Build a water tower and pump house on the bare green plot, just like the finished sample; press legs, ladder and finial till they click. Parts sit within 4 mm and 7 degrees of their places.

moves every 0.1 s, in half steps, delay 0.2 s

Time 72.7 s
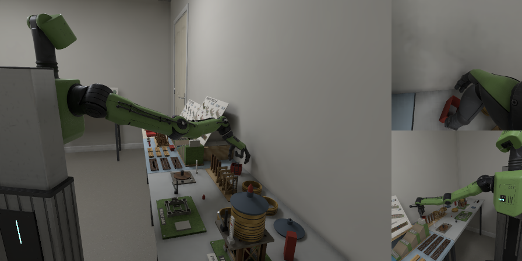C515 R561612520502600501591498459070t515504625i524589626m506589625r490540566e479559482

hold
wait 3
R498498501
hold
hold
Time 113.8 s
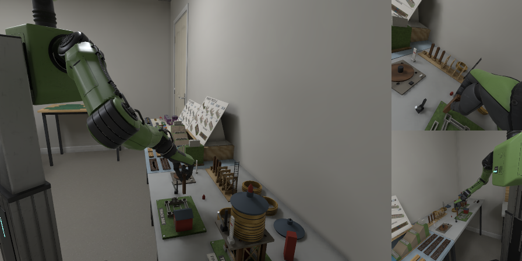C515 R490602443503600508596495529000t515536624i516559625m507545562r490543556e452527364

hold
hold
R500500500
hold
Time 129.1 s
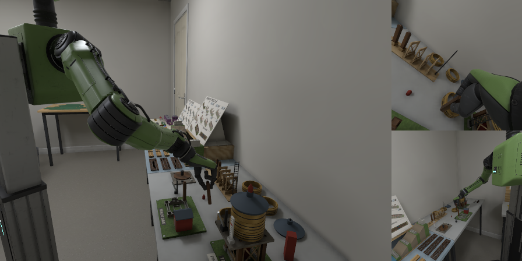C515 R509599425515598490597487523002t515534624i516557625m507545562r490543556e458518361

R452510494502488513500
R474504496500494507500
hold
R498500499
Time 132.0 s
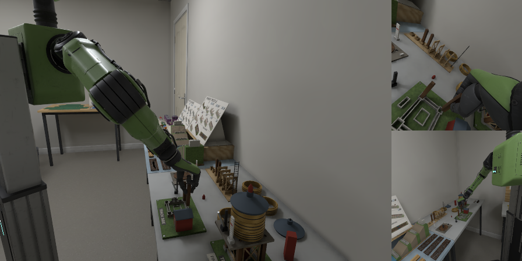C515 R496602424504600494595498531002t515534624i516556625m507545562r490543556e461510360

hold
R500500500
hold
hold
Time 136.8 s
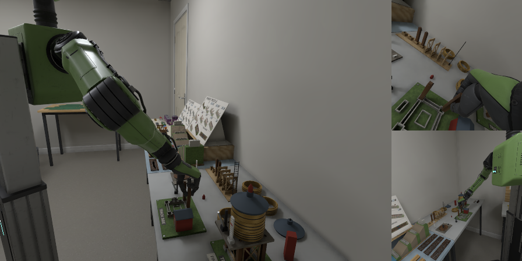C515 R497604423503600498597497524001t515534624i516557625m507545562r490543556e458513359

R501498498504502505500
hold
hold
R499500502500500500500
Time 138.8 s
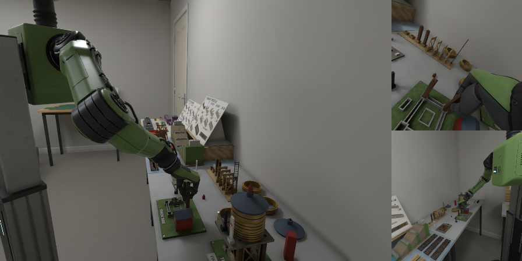C515 R496609424502600500597498524002t514534624i516556625m507545562r490543556e450522358

R501492498
R501478498498502499500
R503474499
R500478500498502499500
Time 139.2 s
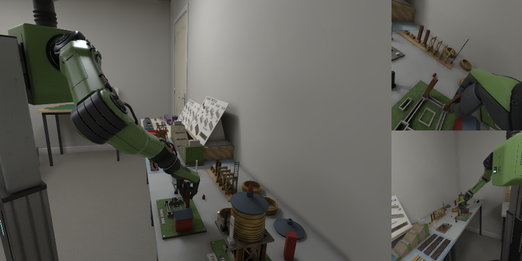C515 R496608424502600500597498524002t514534624i516556625m507545562r490543556e453519358

R501488498500506500500
R502494497501510498500
R504498498
hold
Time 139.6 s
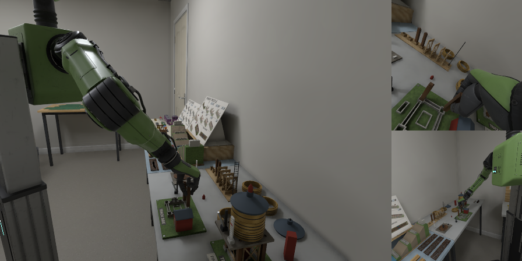C515 R496604423503600499598497520002t514534624i516556625m507545562r490543556e456515358

hold
hold
R497508498505502503500t502509498i501492498
R495514497509502505500
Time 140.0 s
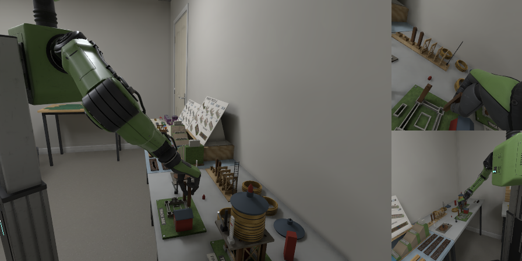C515 R497604423503600500598497518002t514534624i516556625m507545562r490543556e456516358

R497514498
R499512502
R499512502
R500510500
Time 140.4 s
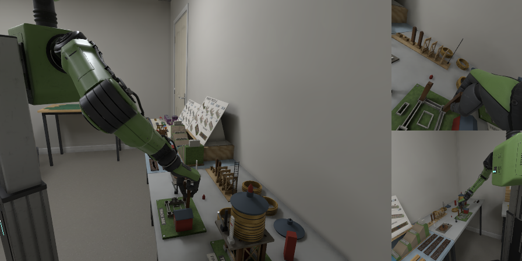C515 R496607423501600503598498517002t515534624i516557626m507545562r490543556e454518358

R500510500
R500510500
R500512500
R500512500
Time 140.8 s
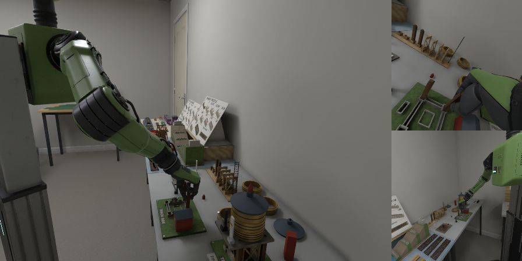C515 R496609423501600503598498517001t515535624i516557626m507545562r490543556e451521358

hold
hold
R500502500
hold
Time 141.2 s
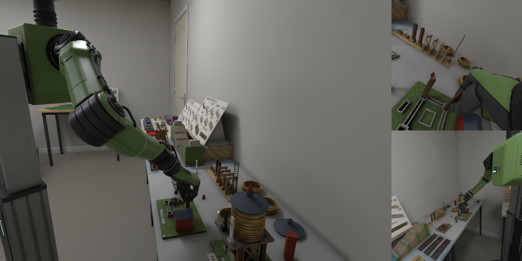C515 R496611423501600503598498517001t515535624i516557626m507545562r490543556e449524358

R500498500
R500488500
R500480500
R500476500
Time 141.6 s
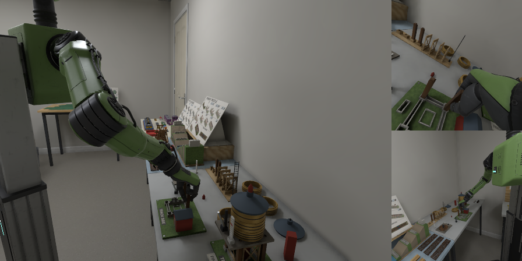C515 R496610423501600503598498517001t515535624i516557626m507545562r490543556e450522358

R500476500
R502484501502498501500
R503494499502496504500
R502498497506494506500
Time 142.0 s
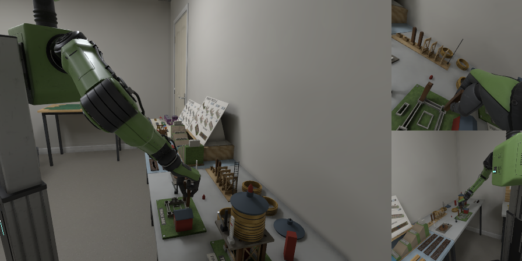C515 R496605423501600504598499518001t515535624i516557626m507545562r490543556e457514358

R503498499506494506500
hold
hold
hold
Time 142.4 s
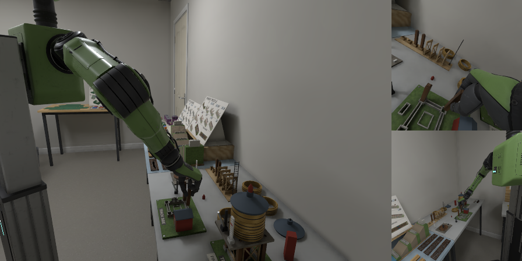C515 R497605423497600506598501521001t515535624i516557626m507545562r490543556e462508360

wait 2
R498500499
hold
R498500499500500500500
hold
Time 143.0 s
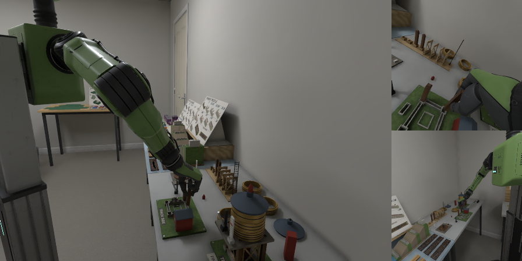C515 R497605423497600506598501521001t515535624i516557626m507545562r490543556e462508360

hold
R500506500
R500512500501500498500
R500514500
R499512502501500498500
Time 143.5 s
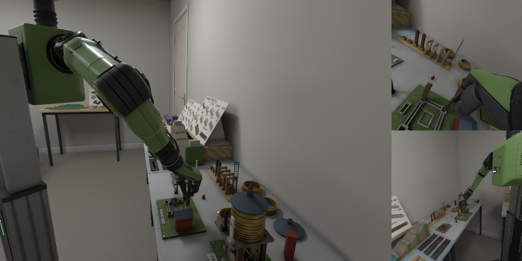C515 R496607423498600506598501521001t515535624i516557626m507545562r490543556e459511359

R499512502
R501512503
R500510500
R500510500500500500500
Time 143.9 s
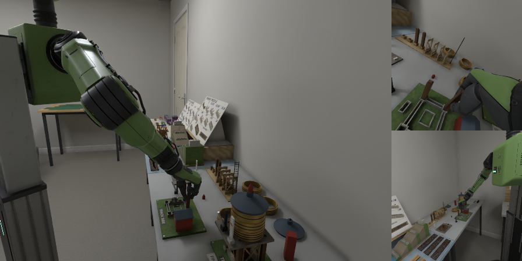C515 R496609423498600507598500521001t515535624i516557626m507545562r490543556e454516358

R500510500
R499510502
R499506502500500500500
hold
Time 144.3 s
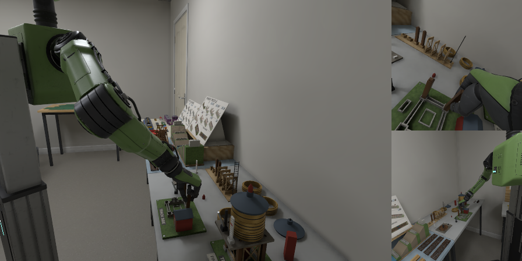C515 R496611423499600507598500521001t515535624i516557626m507545562r490543556e451520357

hold
R503490499t500508497i502491497
R502478501498500499500
R498476511497498498500
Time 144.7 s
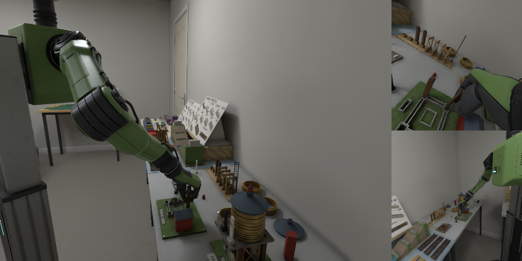C515 R496611423499600507598499521001t515535624i516557626m507545562r490543556e452519357

R496480521498498496500
R498490529499496495500
R501498536500492493500
R502506534500492493500
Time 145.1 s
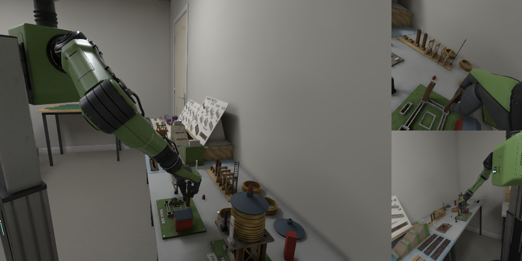C515 R496607427501600506597497523001t515534624i517557626m507545562r490543556e453519358

R503508530500494496500
R503506518501496498500
R503502507501498498500
hold
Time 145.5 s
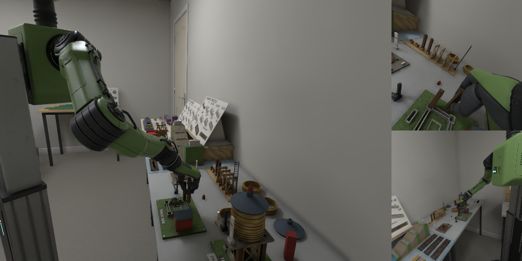C515 R497608432505600506596494527001t515534624i517557626m507545562r490543556e447529360

hold
R502480508499500497500
R506462518500500496500
R508446526500500493500t502509498
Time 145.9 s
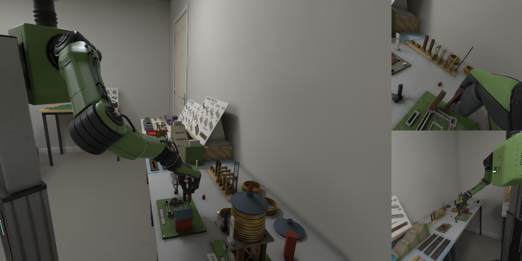C515 R497607433505600506596493528001t515534624i517557626m507545562r490543556e448528360

R509438531501498491500
R503440537501498491500
R494450536501496491500
R487462532
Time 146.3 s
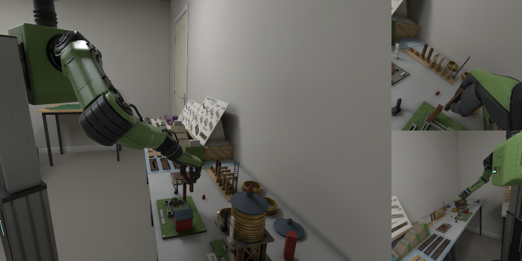C515 R499596438510599506595488529001t515534624i517557626m507545562r490543556e455522361

R484472523502496497500
R490486513
R497496505500498500500
hold
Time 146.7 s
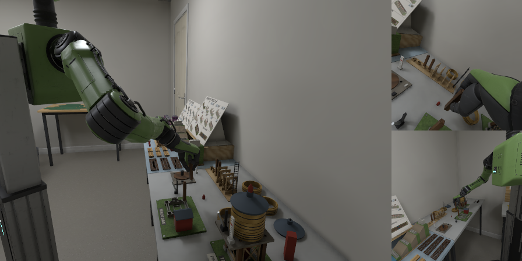C515 R497589444513599507594485531001t515534624i517557626m507545562r490543556e456523362

hold
R498500499 B500500499
B500500489
R500500500 B500500472
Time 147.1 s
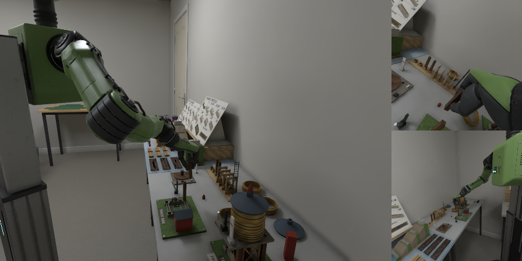C515 R496589444513599507594485531001t515534624i517557626m507545562r490543556e455523362

R501500498 B500500458
B500500458
B500500471
hold
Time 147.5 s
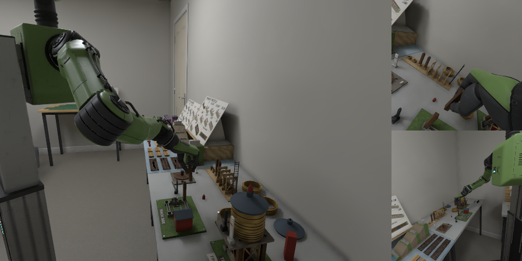C515 R497589433514599506596485523001t515534624i517557626m507545562r490543556e448523353

R500500504
hold
hold
hold
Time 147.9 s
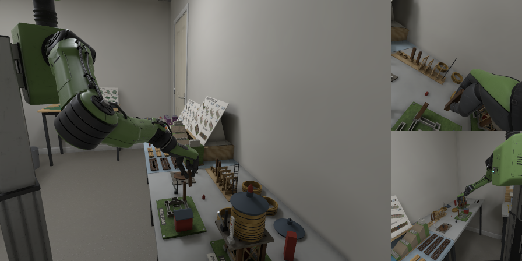C515 R497589428514599506597485520001t515534624i517557626m507545562r490543556e446523352

hold
hold
R498520490501504503500
R496544480501506507500
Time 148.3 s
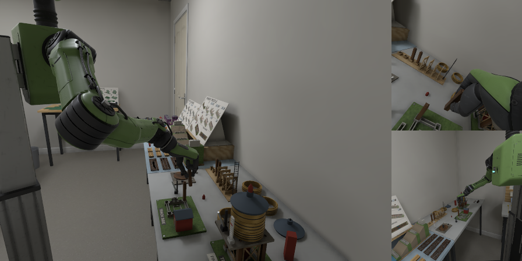C515 R497589429514599506597485520001t515534624i517557626m507545562r490543556e446523352

R496566474502508510500
R499574478501506507500
R500566485499504506500
R502548492500502504500
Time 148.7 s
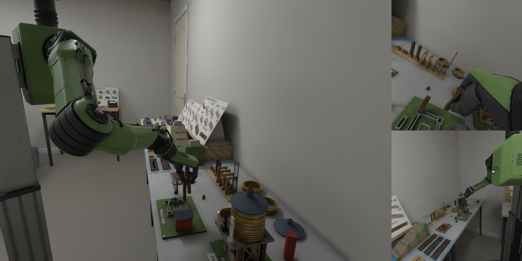C515 R496599424509599506598490515001t515534624i517557626m507545562r490543556e438532353

R502524496t503509497
R501508498
hold
hold
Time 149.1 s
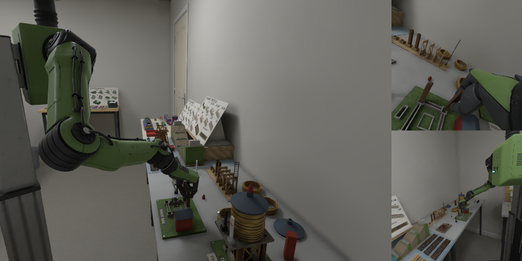C515 R496608423507600506599492514001t516534624i517557626m507545562r490543556e434537355

hold
Rt500508498
hold
R502500501
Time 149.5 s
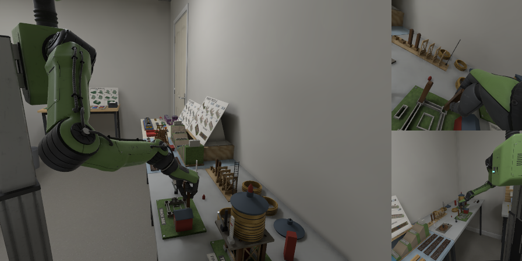C515 R496608423507600506599492514001t517534624i517557626m507545562r490543556e434537355

hold
hold
hold
R500504500498496499500
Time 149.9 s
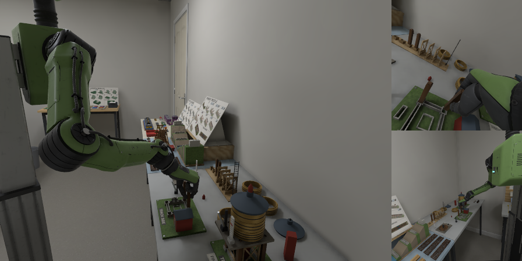C515 R496608423507600506599492514002t516534624i517557626m507545562r490543556e434537355

R500510500496490498500
R500512500495490498500
R500510500496492498500
R500510500
R500512500
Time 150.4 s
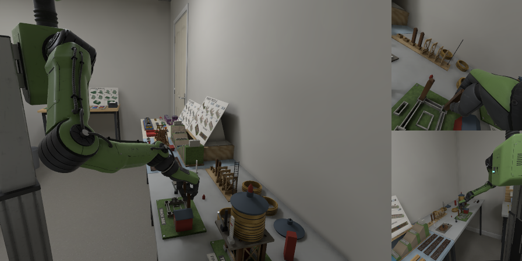C515 R496610423508600504598492520002t516534624i517557626m507545562r490543556e433538355

R499512502500500500500
R499514502
R500514500500500500500
R500512500
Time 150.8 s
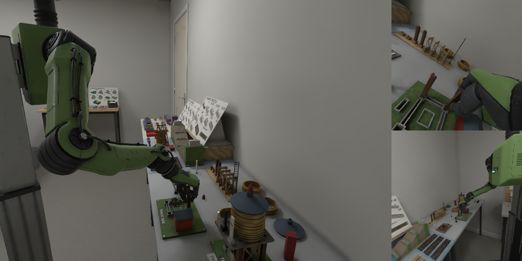C515 R496612423507600504597492522002t516534624i517557626m507545562r490543556e431541357

R500506500500500500500
hold
hold
R500502500t500504499i500496499
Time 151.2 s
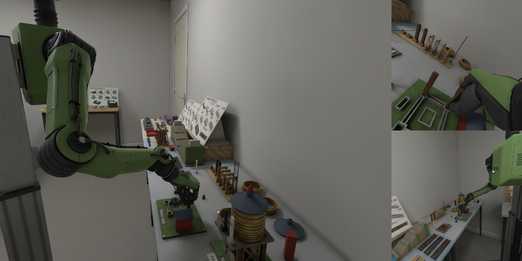C515 R496614423507600504597492522002t516534624i517557626m507545562r490543556e430542357

Rt499500500i500499500
Rt500498500i500501500
Rt500497500i500502500
Rt501496500i500504500
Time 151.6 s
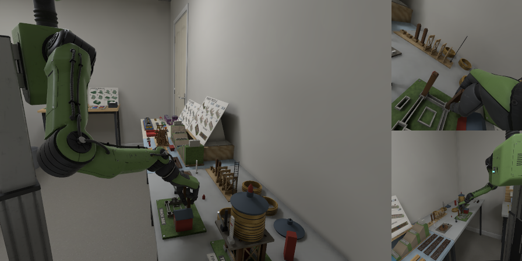C515 R496614423507600504597493522004t515533624i516558626m507545562r490543556e430542357

Rt500495500i499507500m500500502r500499502
Rt500497500m500499507r500499505
Rt499499500i499504499m500499505r500497506
Rm500499507r500498506
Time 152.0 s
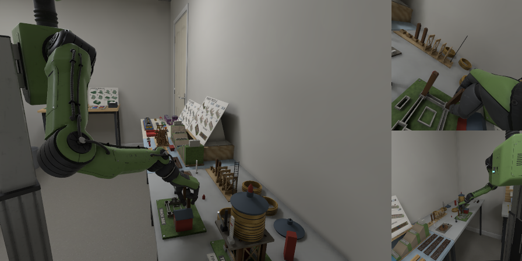C515 R496614423507600504597493522011t516528624i516563626m507545563r490542557e430542358

Rm500501504r500499505
R500492500m499501503
R500480500m499500502
R500472500501500498500m500500502
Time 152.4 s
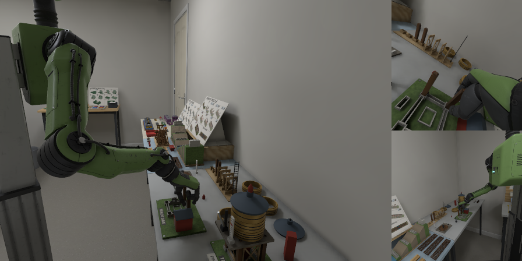C515 R496614423507600504597493521012t515528624i515566625m507544571r490540565e430542357

R498470499
R497464501499500497500m500500502r500500501
R499454502495498496500
R499452502m500499501
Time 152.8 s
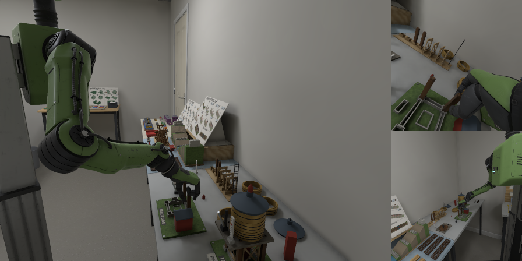C515 R496608423508600504597491521012t515528624i515566625m506544573r490540565e435536354

R497456501495500496500
R500466504
R504474511497500497500
R509484524502500496500
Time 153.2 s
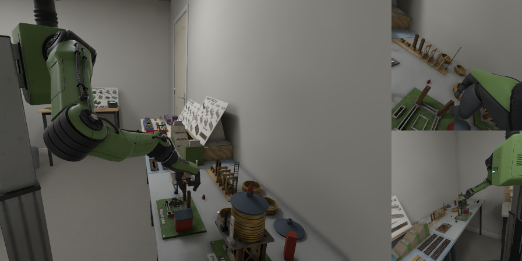C515 R496599423511599501597489522012t515528624i515566625m506543574r490540566e441528352

R517492539507500494500
R524496557509502495500
R533500577509502495500
R540502591508502497500
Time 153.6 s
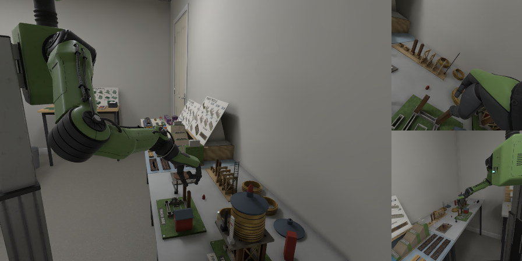C515 R500596431515599504597485521011t515528624i515566625m506543574r490540566e438537357

R544500597507502499500
R544500597506500501500
R544500597507500503500
R544500597506498505500
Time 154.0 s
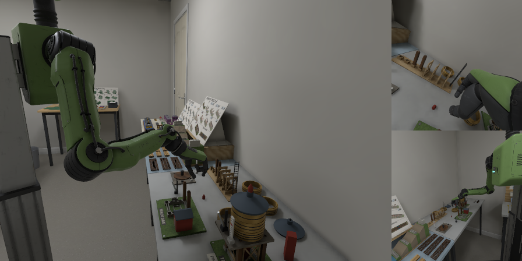C515 R507596448516598509597483519011t515528624i515566625m506543574r490540566e435558380

R544500597504496506500
R544500597503496508500
R544500597503496508500
R545500600503494508500
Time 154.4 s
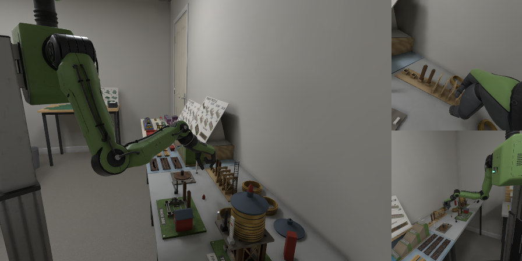C515 R517597469511599512597487521011t515528624i515566625m506543574r490540566e439564406

R544500597503494508500
R539502593503494508500
R533506586503494508500
R527508572503496508500
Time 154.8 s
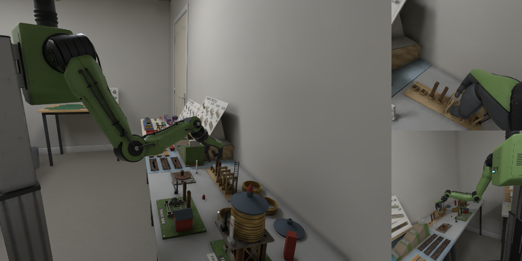C515 R526597491504599515597493524011t515528624i515566625m506543574r490540566e448560429

R518508552502496505500
R508508530501498503500
hold
R500500500500500500500
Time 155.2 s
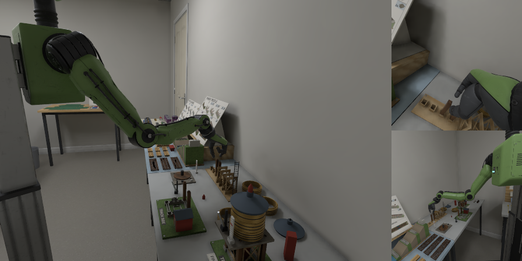C515 R530599504498599516596498528011t515528624i515566625m506543574r490540566e452554441

R501500498
hold
hold
hold
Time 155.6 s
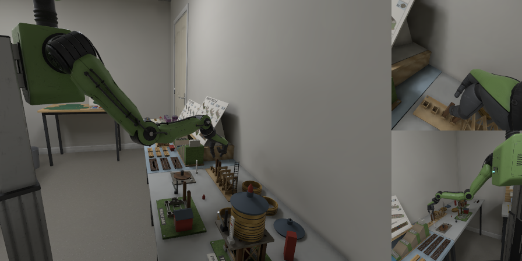C515 R531599505497599516596498528011t515528624i515566625m506543574r490540566e453554441

R498508499503502499500t500498500i500502500
R499518497504502500500
R499530497t500498500
R500536500
R500538500502500501500
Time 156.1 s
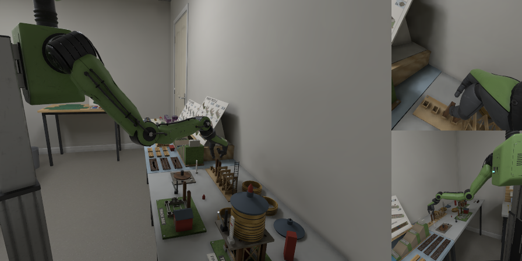C515 R531602505498598518596497527014t515526624i516568625m506543574r490540566e452554441

R500532500
R498518499
hold
hold
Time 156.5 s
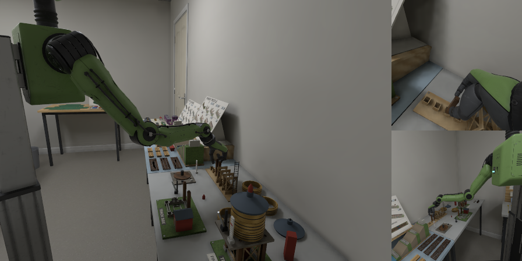C515 R530609505497598518596498527015t515526624i516568625m506543574r490540566e452554441

hold
Rt500505500i499497500
Rt500506500
Ri500496500
Rt500505500i500496500
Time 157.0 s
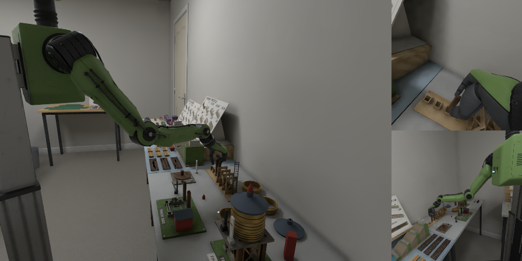C515 R530609505498598518596497527011t515528624i515567625m506543574r490540566e452554441

Rt500504500i500496500
Rt500504500i501496500
Rt500505500i501495500
Rt500505500i501495500
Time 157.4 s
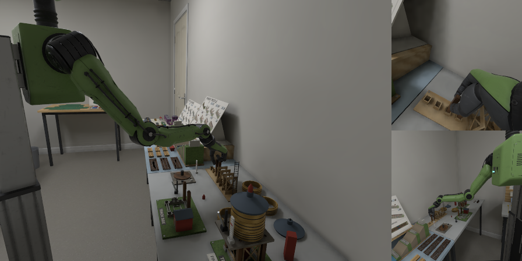C515 R530609505498598518596497527003t515534625i515562625m506543574r490540566e452554441

Rt500502499i500498499
Rt501506498i501494498m500500498r500501498
Rt501509497i501492497m500500497r500500497
Rt501508497m500500497r500500497
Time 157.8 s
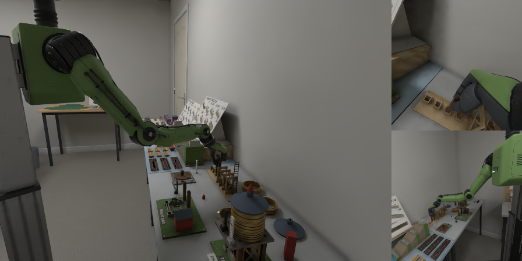C515 R530609505498598518596497527001t515536625i516560626m506543574r490540566e452554441

R500500500t501509497i501492497m500500497r500500497
Rm500500497r500500497
Ri501492498m500500497r500500497
R500498500m500500497r500500497
